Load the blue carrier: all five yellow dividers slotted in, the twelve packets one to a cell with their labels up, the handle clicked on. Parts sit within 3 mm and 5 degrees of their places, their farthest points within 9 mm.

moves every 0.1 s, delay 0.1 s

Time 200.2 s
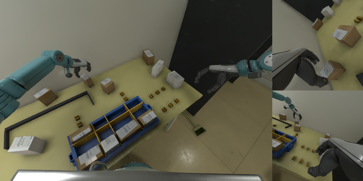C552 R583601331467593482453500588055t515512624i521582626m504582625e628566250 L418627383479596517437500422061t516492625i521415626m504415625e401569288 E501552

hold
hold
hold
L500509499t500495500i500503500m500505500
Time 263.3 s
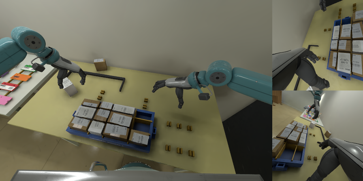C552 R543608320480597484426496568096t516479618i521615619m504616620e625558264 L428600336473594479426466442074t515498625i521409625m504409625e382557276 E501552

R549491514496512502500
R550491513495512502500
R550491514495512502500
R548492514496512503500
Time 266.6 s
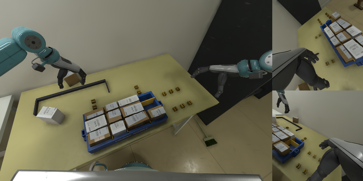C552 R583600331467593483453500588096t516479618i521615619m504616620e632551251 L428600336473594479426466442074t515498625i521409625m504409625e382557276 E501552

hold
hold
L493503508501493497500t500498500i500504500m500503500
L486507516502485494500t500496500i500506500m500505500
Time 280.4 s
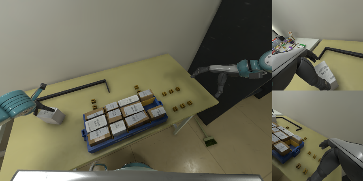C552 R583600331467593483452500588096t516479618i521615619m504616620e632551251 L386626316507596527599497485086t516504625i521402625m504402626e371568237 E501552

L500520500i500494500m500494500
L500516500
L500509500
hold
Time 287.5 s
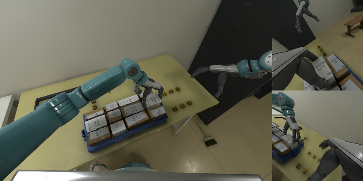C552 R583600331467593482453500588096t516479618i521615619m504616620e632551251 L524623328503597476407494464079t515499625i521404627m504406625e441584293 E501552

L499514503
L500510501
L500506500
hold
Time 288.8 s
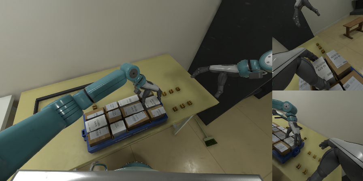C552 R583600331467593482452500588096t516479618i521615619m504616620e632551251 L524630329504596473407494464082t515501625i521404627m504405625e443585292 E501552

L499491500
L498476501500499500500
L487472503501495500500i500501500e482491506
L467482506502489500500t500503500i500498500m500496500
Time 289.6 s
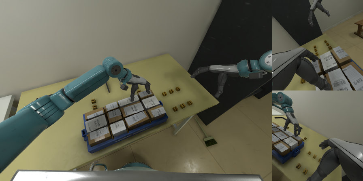C552 R583600331467593483452500588096t516479618i521615619m504616620e632551251 L503621334511597479418497443087t515504625i521404627m504401625e419586287 E501552

L447508510503483500500i500496498
L447508510503483501500t500501500
L447508510504483501500
L448508510504484501500
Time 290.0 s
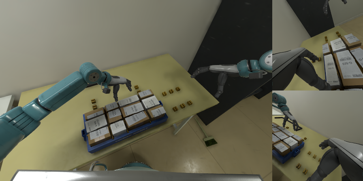C552 R583600331467593483453500588096t516479618i521615619m504616620e632551251 L481624339515598487435500424088t515505624i521405627m504401625e403586277 E501552

L447508510503484502500
L448507510503483502500
L448508510504483502500
L448508510504483502500
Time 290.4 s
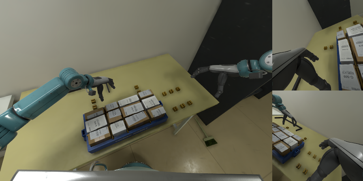C552 R583600331467593483453500588096t516479618i521615619m504616620e632551251 L458628344515599496456503410088t515506624i521405627m504401625e392585268 E501552

L448508510503483502500
L448508510503483502500
L448508511503483503500
L448507511503483503500e490493490
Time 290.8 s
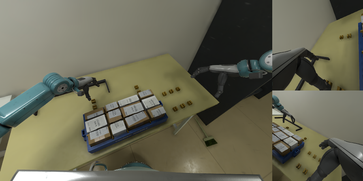C552 R583600331467593483453500588096t516479618i521615619m504616620e632551251 L435631349512599505480507402088t515506624i521405627m504401625e386583260 E501552

L448507510502483503500
L448507510502483503500
L448508511503483504500i501495498
L449508511503483504500
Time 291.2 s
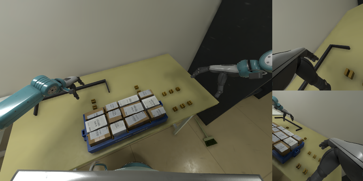C552 R583601331467593483453500588096t516479618i521615619m504616620e632551251 L412634355506599511505510401088t515506624i521405627m504401625e383581258 E501552

L450508510502484504500
L450508510501484504500
L455507510501485503500
L463505508501488503500
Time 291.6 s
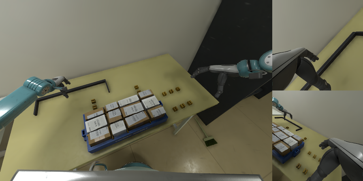C552 R583601331467593483453500588096t516479618i521615619m504616620e632551251 L390638360498599514528514405088t515506624i521405627m504401625e385582259 E501552

L476503505501492502500
L490501502
L498500501
hold
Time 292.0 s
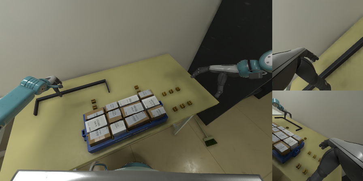C552 R583601331467593483453500588096t516479618i521615619m504616620e632551251 L382639362495599514537515408088t515506624i521405627m504401625e386583261 E501552

hold
L500512502t500495500i500497498m500506500
L499524503t500489500i500502498m500511500
L499527504t500489500i500503498m500512500
L499522504t500490500i500503498m500512500
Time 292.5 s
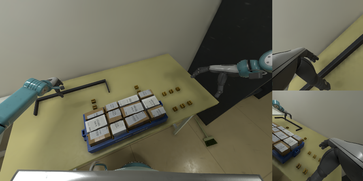C552 R583601331467593482453500588096t516479618i521615619m504616620e632551251 L381645363495599514536515408076t515498625i521406627m504408625e390585263 E501552

L499513502t500490500i500506499m500512500
Lt500490500i500511500m500512500
Lt500490500i500512500m500512500
Lt500491500i500512500m500507500
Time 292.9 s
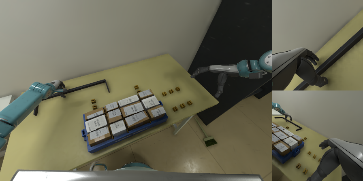C552 R583601331467593483452500588096t516479618i521615619m504616620e632551251 L381650363495599514536515408052t515487625i521416626m504423625e391587264 E501552

Lt500491500i500512500m500505500
Lt500501500i500501500m500501500
Lt500496499i500503499m500505499
Lt501491498i500506499m500506499
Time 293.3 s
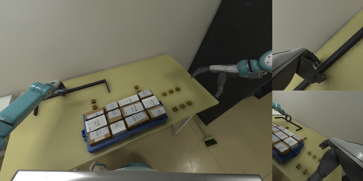C552 R583601331467593482452500588096t516479618i521615619m504616620e632551251 L381650363494599514536515408038t515480625i521425626m504429625e391587264 E501552

Lt500497500i500504500m500501500
Lt500498500i500503500
Lt500498500i500501500m500501500
Lt500498500i500503500m500504500
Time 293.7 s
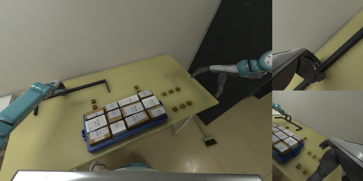C552 R583601331467593482452500588096t516479618i521615619m504616620e632551251 L381650363494599514536515408030t515475624i521430625m504431625e391587264 E501552

Lt500497500i500504500
Lt500497500m500504500
Lt500497500i500504500m500504500
Lt500497500i500504500m500504500
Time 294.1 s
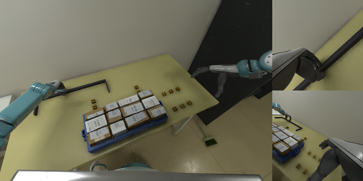C552 R583601331467593482452500588096t516479618i521615619m504616620e632551251 L381650363494599514536515408022t516472624i521434625m504436625e391587264 E501552

Lt499497500i500504500m500504500
Lt499497500i500504500m500505500
Lt500502500i500504500m500499500
Li500504500m500499500
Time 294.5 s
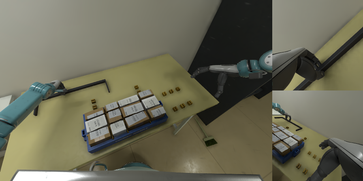C552 R583601331467593482453500588096t516479618i521615619m504616620e632551251 L381650363494599514536515408016t515470624i521439625m504440626e391587264 E501552

Lt500501500i500502500
Lt501487497i500506498m500506498
Lt502475493i499512495m501510497
Lt503468487i499518492m501511495
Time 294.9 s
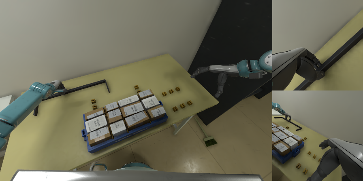C552 R583601331467593482453500588096t516479618i521615619m504616620e632551251 L381650363494599514536515408013t515469624i521441625m504441625e391587264 E501552

Lt503470488
Li499519492m500512495
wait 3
Lm500501500
Lm501502500
Lm501503499
Li499517493m501505498
Lm500507496
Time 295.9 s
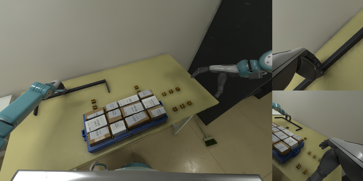C552 R583601331467593482452500588096t516479618i521615619m504616620e632551251 L381650363494599514537515408012t516467624i522440625m505439626e391587264 E501552

Lm500509495
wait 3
Rt500505503i500494503m500495503 L500493500
Rt500510506i500489506m500489506 L501484500
Rt500511506i500489506m500488505 L504476500502500501500
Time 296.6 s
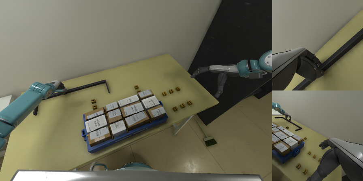C552 R583601331467593482452500588096t515481619i521612620m504613621e632551250 L381648363494599514536515408012t515467624i522440625m504440625e390586263 E501552

Rt500510504i500488504m500488503 L508472499504500502500m499504500e489493491
Rt500512502i500489502m500489501 L518472499508501504500m499505500
Ri500490500m500488500 L528473499512503505500m499508499
Rt500507500i500490500m500488500 L535475499514503506500i498515494m500511497
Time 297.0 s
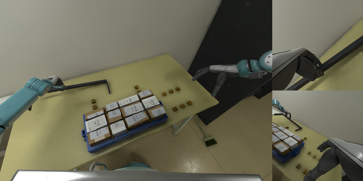C552 R583601331467593482452500588087t516495625i521597626m504598626e632551251 L387637363490597523535525410012t514467624i522440625m503438627e387586258 E501552

R499498500t500508500i500490500m500488500 L538474499516503507500m501513495
R494486502501501499500t500511500i500489500m500488500 L540474499517503507500t506473488
R488473504501502498500t500511500i500490500m500488500 L540474499518503506500
R484460506502504497500t500510500i500490500m500488500 L540475499518504506500e517520491
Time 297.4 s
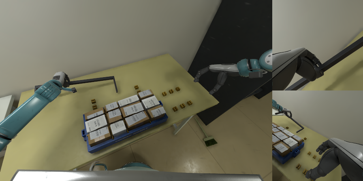C552 R581597331468593484453500588062t516506625i521584626m504583626e632550251 L403625363483587546527549417012t514467624i522440625m503439627e392594252 E501552

R480453508502504496500t500510500i500489500m500495500 L540475499518504506500e519519493
R476451509502504495500t500510500i501495500m500495500 L540475499518503506500e522519494
R473452510502505495500t500501500m500499500 L540475499518503506500
R469457511502505495500t500502499i500496499m500495499 L540476500518504506500
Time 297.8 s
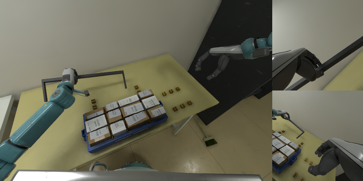C552 R572577335473596488459500591041t515517625i521574626m504574626e630545259 L420613363479570568518571432012t515467624i522440625m503439627e401602249 E501552

R465462513502505496500t500501500i500497500m500498500 L539475500518504506500
R459469516502505495500t500505500i500498500 L539476500518503505500e525513501
R454477517502505495500t500501500 L539476500518503505500e523509505
R450486519502505495500t500506499i500496499m500498499 L539475500518503505500e521507508
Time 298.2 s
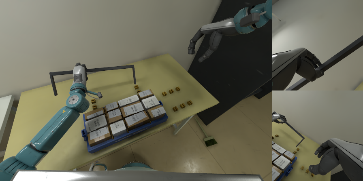C552 R556561342480598492466500594036t516519625i521571626m504571625e619540276 L437602364478547585509588453012t515467624i522440625m503439627e412607249 E501552

R449493519502505495500t499502500i500501500m499500500 L539475500519504505500
R449499520502505495500i500501500m500501500e458488534 L539476501519504504500
R449502520502505496500e455489531 L538476501518504504500
R448504519502504496500e453491527 L537476500518503504500
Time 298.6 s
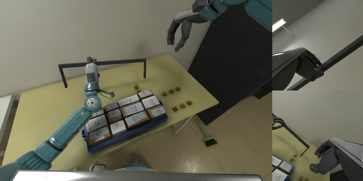C552 R535559351487599496473501596034t515522624i521571625m504571625e602536291 L454591364480521596501598479012t515467624i522440625m503439627e421609255 E501552

R448505519502504496500 L535478500517503504500
R449504520502504496500 L531480501515503503500
R449505520502505495500 L527483501513503502500
R449504520502505495500 L522486501510502501500
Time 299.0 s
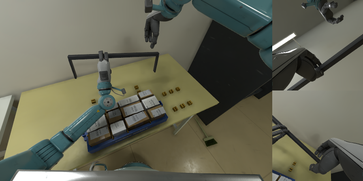C552 R513561360493600498480501598035t515522624i521571625m504572625e578532300 L469581364484497599496600503012t514467624i522440625m503439627e427607264 E501552

R451504519502504496500 L517489501508501501500
R459504516501503497500 L512492500506501501500
R469503512501502498500e458490497 L508494500504501501500
R483502507501501499500 L504497500502501500500
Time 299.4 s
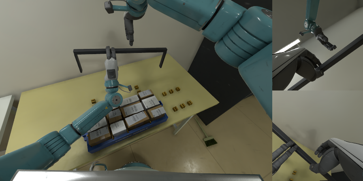C552 R494563368499600499486501599035t515522624i521571625m504572625e555529302 L476576364486485598494599514012t514467624i522440625m503439627e431605268 E501552

hold
hold
L500500500
hold
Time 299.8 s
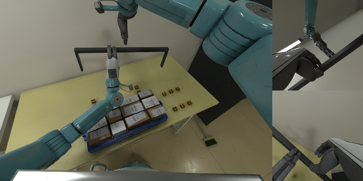C552 R491563369500600500486500599035t515522624i521571625m504572625e553528301 L476575364487484598494599515012t514467624i522440625m503439627e431605268 E501552

hold
R501508501499498504500
R502516503498496508500
R502519503498497507500
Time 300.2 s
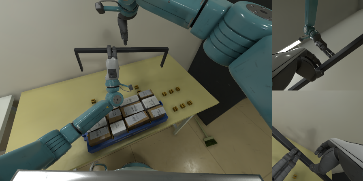C552 R491565369496600499484500599035t515522624i521571625m504572625e556531302 L476575364487484598494599515012t514467624i522440625m503439627e431605268 E501552

R500519501499498505500
R498517500
R499514500
R500509500
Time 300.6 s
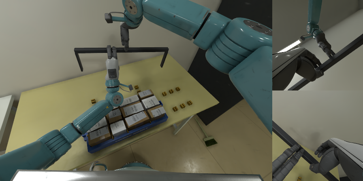C552 R491573370490599498481500598035t515522624i521571625m504572625e558536303 L476575364487484598494599515012t514467624i522440625m503439627e431605268 E501552

R500503500
hold
hold
Rt500505500i500495500m500495500
hold
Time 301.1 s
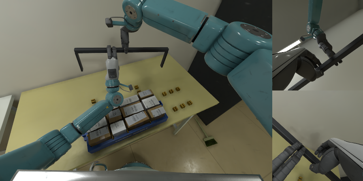C552 R491574370490599498481500598034t515522624i521571625m504572625e558537303 L476575364487484598494599515012t514467624i522440625m503439627e431605268 E501552

Rt500505500i500495500m500495500
Rt500505500i500495500m500495500
Rt500505500i500495500m500495500
Rt500505500i500495500m500495500
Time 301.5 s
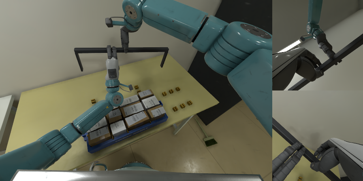C552 R491574370490599498481500598021t515528625i521564625m504565625e558537303 L476575364487484598494599515012t514467624i522440625m503439627e431605268 E501552

Rt500505500i500495500m500495500
Rt500500499i500499500m500497500
Rt501508498i500495499m500498499
Rt502516495i499491497m500496498
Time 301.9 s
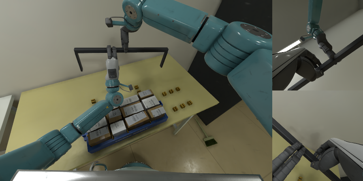C552 R491574370490599498481500598017t515529625i521561626m504561626e558537303 L476575364487484598494599515012t514467624i522440625m503439627e431605268 E501552

Rt502522493i499488495m500495497
Rm500494497
Ri499487495m500493497
hold
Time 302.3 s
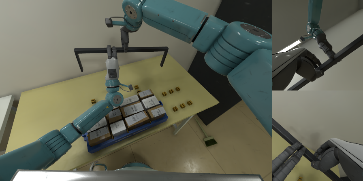C552 R491574370490599498481500598015t515531624i521560625m504561625e558537303 L476575364487484598494599515012t514467624i522440625m503439627e431605268 E501552

hold
Ri500489496m500497500
Rm500496500
Rm501495500
hold
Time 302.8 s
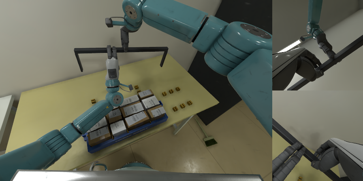C552 R491574370490599498481500598015t515532624i521561625m504562626e558537303 L476575364487484598494599515012t514467624i522440625m503439627e431605268 E501552

Rm501493498
Rm500491497
hold
hold
hold
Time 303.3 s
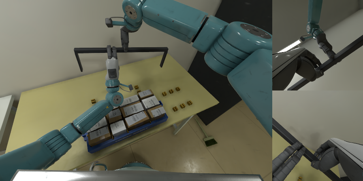C552 R491574370490599498481500598014t515531624i522561625m504561627e558537303 L476575364487484598494599515012t514467624i522440625m503439627e431605268 E501552

Lt503486495i499508497m500506497
Lt500501500i500501500m500501500
Li500499500m500499500
Lt500501500i500498500m500498500
Lt500501500i500498500m500498500
Lt500502500i500497500m500497500
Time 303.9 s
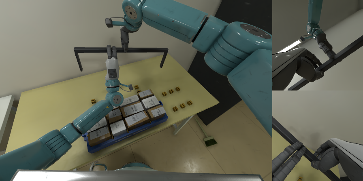C552 R491574370490599498481500598014t515531624i522561625m504561627e558537303 L476575364487484598494599515017t514469624i522438626m503437628e431605268 E501552

Lt501508500i500492500m501490498
Lt501513501i500487500m501487498
hold
hold
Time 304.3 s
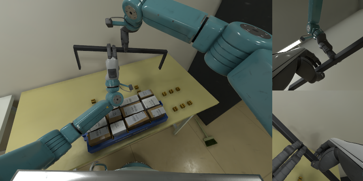C552 R491574370490599498481500598014t515531624i522561625m504561627e558537303 L476575364487484598494599515037t515479624i522428626m504426626e431605268 E501552

Lm500499500
Li499499500
hold
hold
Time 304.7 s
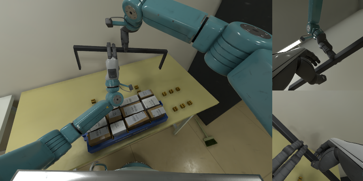C552 R491574370490599498481500598014t515531624i522561625m504561627e558537303 L476575364487484598494599515044t515483625i521424626m504423626e431605268 E501552

hold
Le507504494
Le512507491
L501500493
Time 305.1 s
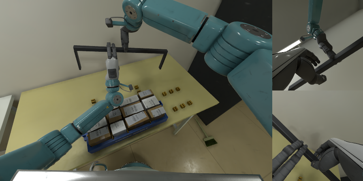C552 R491574370490599498481500598014t515531624i522561625m504561627e558537303 L477575364487484598494599515044t515483625i521424626m504423626e433606266 E501552

L503498482
L499499473498501500500
L491500471494504499500
L477502473488509499500
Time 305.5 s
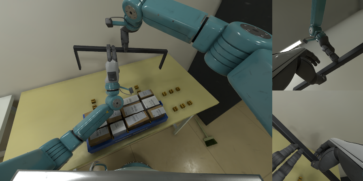C552 R491574370490599498481500598014t515531624i522561625m504561627e558537303 L476575356488487598495599512044t515483625i521424626m504423626e429610257 E501552

L463505475483514499500
L455507476479516499500e444491452
L453506476478517500500e441480454
L454505476478518502500e431462462
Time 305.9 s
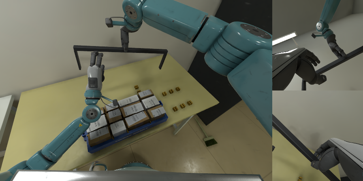C552 R491574370490599498481500598014t515531624i522561625m504561627e558537303 L461579345508515599495599486044t515483625i521424626m504423626e405606238 E501552

L454505477479518504500e424441472
L455506479479517505500
L458506481480515505500
L461505482481515506500
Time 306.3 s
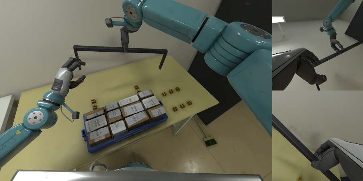C552 R491574370490599498481500598014t515531624i522561625m504561627e559537303 L442582335531545584481589459044t515483625i521424626m504423626e376578227 E501552

L461506483482515508500
L457508482482515510500
L455508481481516511500
L456508481481516512500e493483498
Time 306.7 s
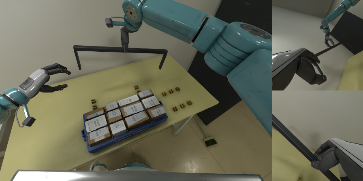C552 R491574370490599498481500598014t515531624i522561625m504561627e558537303 L425586327540570559459572443044t515483625i521424626m504423626e373569218 E501552

L461507483484515512500e492483505
L469505486488512510500e493485507
L482502493493507506500e496492506
L493501498e498496503
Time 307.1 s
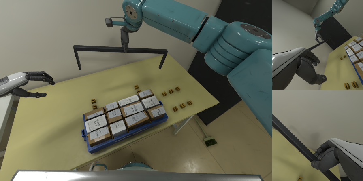C552 R491574370490599498481500598014t515531624i522561625m504561627e558537303 L410589319537586535438551441044t515483625i521424626m504423626e370563220 E501552

Le500500500
hold
hold
hold
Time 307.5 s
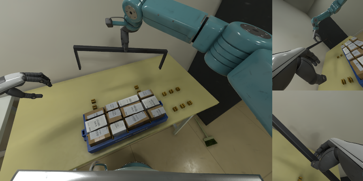C552 R491574370490599498481500598014t515531624i522561625m504561627e558537303 L409589319537587534437550441044t515483625i521424626m504423626e370564220 E501552

hold
R500502493500499500500
R499505486500498499500
R499508479501498498500
R499510474501498498500
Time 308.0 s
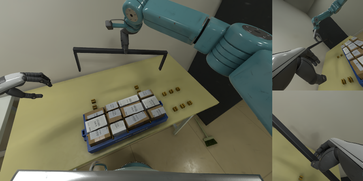C552 R490576366491600498480500598014t515531624i522561625m504561627e562538303 L409589319537587534437550441044t515483625i521424626m504423626e370564220 E501552

R499512468501497498500e516502500
R498514463501496497500
R498516458501496496500
R497518453501495496500
